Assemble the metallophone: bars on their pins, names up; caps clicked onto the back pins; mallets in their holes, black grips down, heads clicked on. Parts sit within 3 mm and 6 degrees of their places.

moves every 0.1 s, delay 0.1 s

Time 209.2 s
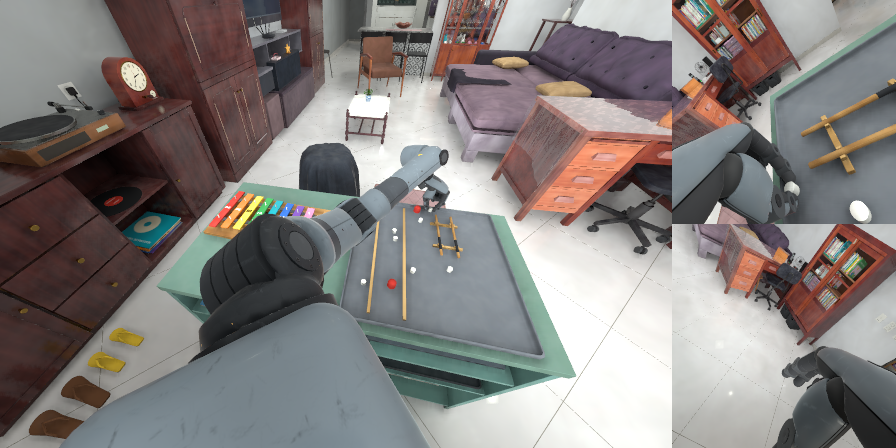C546 R619553154501600500589499546096t517487622i529606623m506607625r482607621e540569114 L586637407500600500400500497000t516466624i525442625m506456572r487460564e507591340 E562546

L499487499t502491498m500500497r500500497
L499489499t502494499i499507498m500500497r500500497
L500493499t502495499i499505498m500500497r500499498
hold
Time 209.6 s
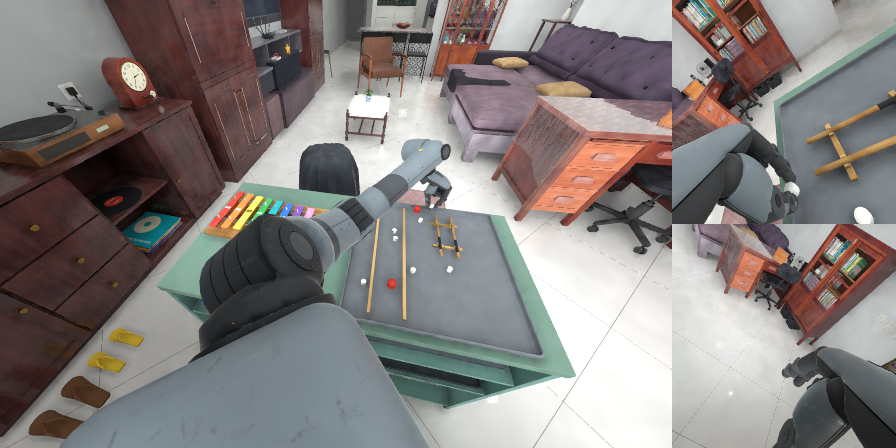C546 R619553154501600500589499546096t517487622i529606623m506607625r482607621e541569114 L586632407500600500400500497001t516466624i525442625m506456568r487460560e506591341 E562546

Lm500500501r500499500
Lm500500501r500500501
hold
L499496500
L498490500
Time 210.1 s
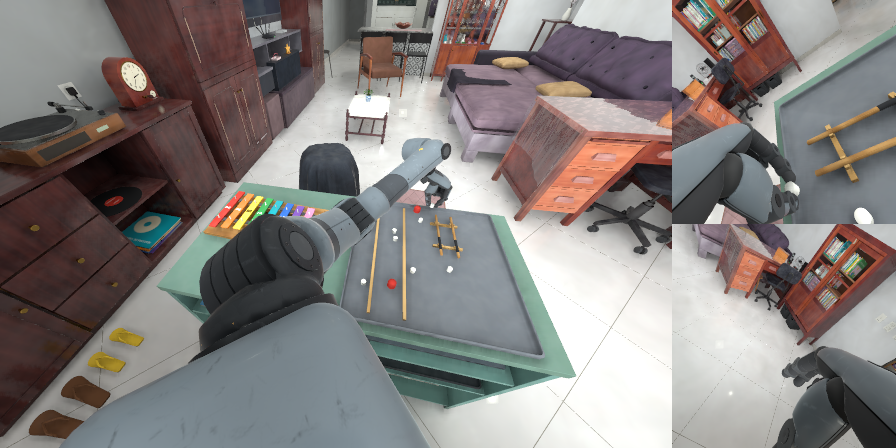C546 R619553154501600500589499546096t517487622i529606623m506607625r482607621e541569114 L586632407500600500400500497001t516466624i525441625m506456568r487459560e506591341 E562546

L490486499500499500500
L478485497
L466488496500498500500
L455492496499496500500t502494498i499507498
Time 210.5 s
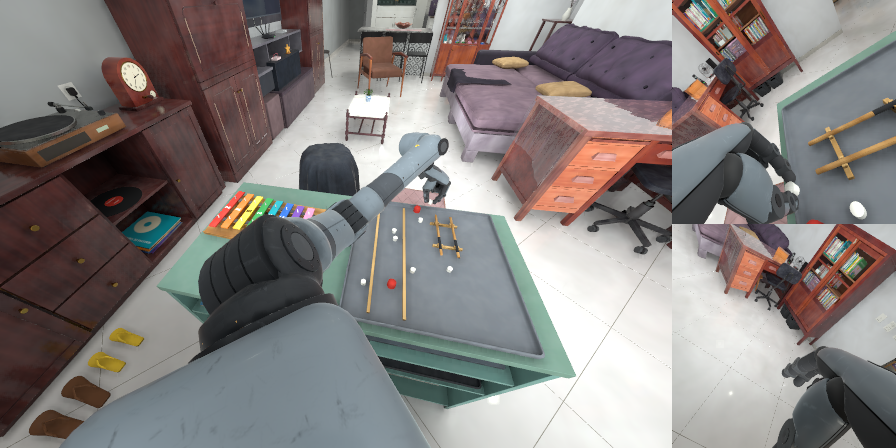C546 R619553154501600500589499546096t517487622i529606623m506607625r482607621e540569114 L580626406500600501400500495001t516466624i525441625m506456568r487459560e497596341 E562546

L448496495499496500500t503493498i499508498
L446497494499496500500t503492498m500500499r500499499
L445497494499496500500i499509497m500500498r500499498
L445497494500496500500t502491498i499510497m500500497r500499498
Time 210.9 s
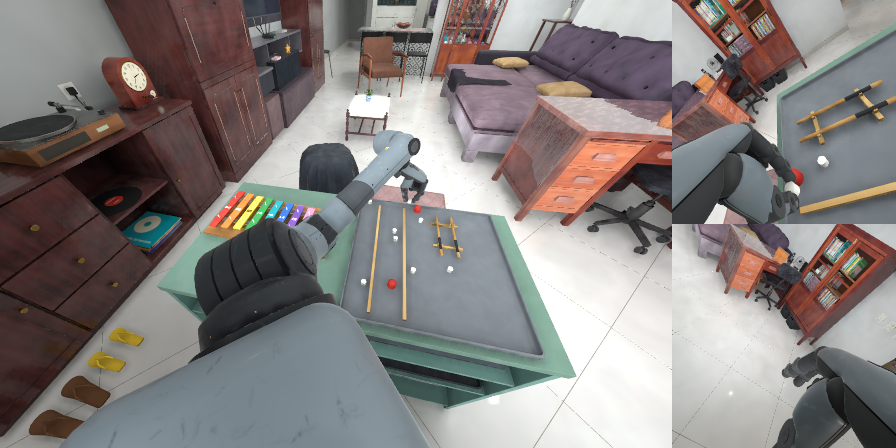C546 R619553154501600500589499546096t517487622i529606623m506607625r482607621e541569114 L560624404500600500401500490001t517466624i525441625m506456568r487459560e483603338 E562546

L445497494500496501500r500499498e466512484
L445497494499496501500m500499498
L445498494499497500500t502490497r500500498
L445498494499497500500
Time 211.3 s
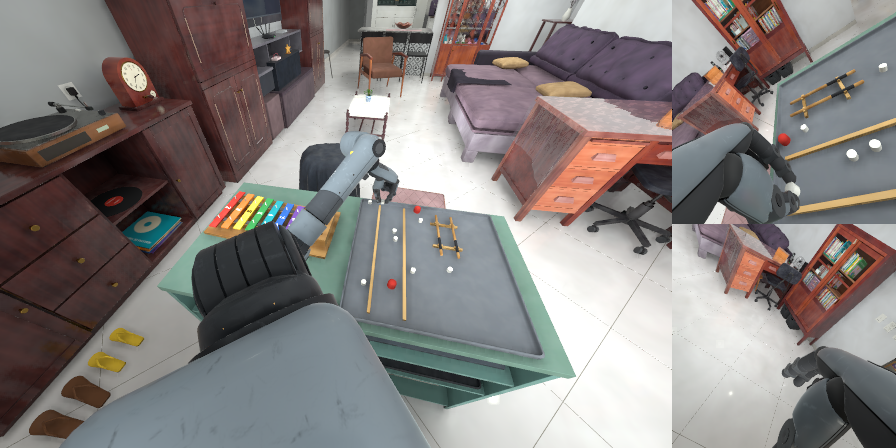C546 R619553154501600500589499546096t517487622i529606623m506607625r482607621e540569114 L533623401500600501401500483001t517466624i524442625m506455564r486457558e464610329 E562546

L444497494499496501500
L444497494499496501500
L444497494499496500500
L445497494500496500500
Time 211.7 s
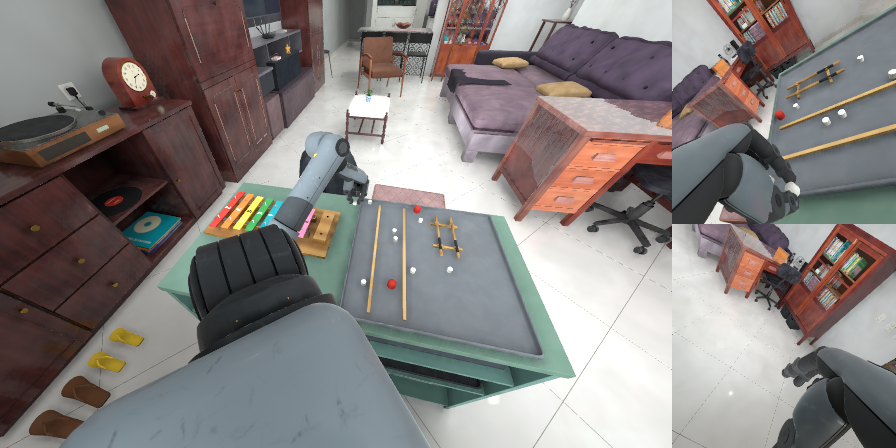C546 R619553154501600500589499546096t517487622i529606623m506607625r482607621e540569114 L512622399500600500402500478001t516466624i524442625m506455564r486458556e454611323 E562546

L446498494500496500500e481502482
L448498494499496500500e484501484
L455500495499497501500
L464503496500497501500
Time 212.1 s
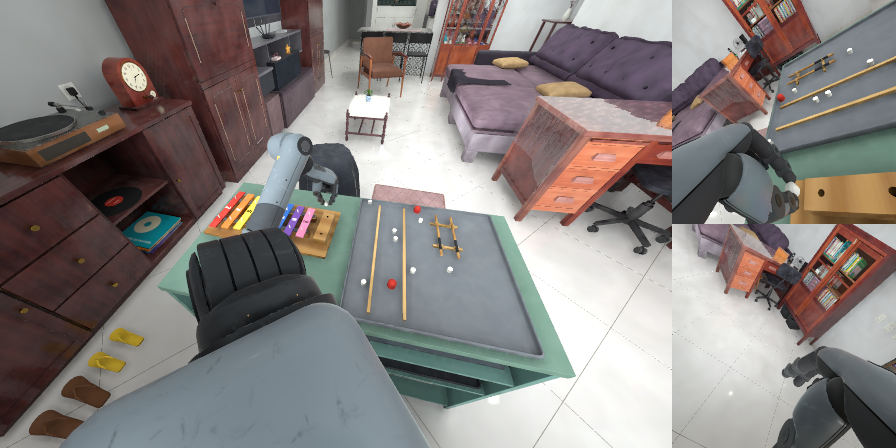C546 R619553154501600500589499546096t517487622i529606623m506607625r482607621e540569114 L486621396501600500404501471001t516466624i524442625m506455564r486458556e443611314 E562546

L475507497t503492498i499508497
L488510499t502494499i499506498m500500501r500500501
L496509500t502495499m500501502r500501503
R500500500 L500505500m500501503
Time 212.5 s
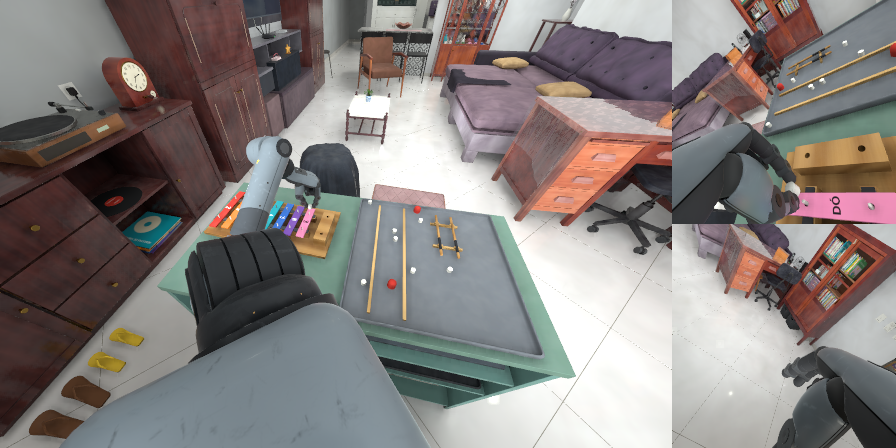C546 R619553154501600500589499546096t517487622i529606623m506607625r482607621e541569114 L477623395500600500405500469001t517466624i524442625m506455564r486458556e441612311 E562546

R500500500 L500501500m500501503r500501503
hold
hold
L499504501
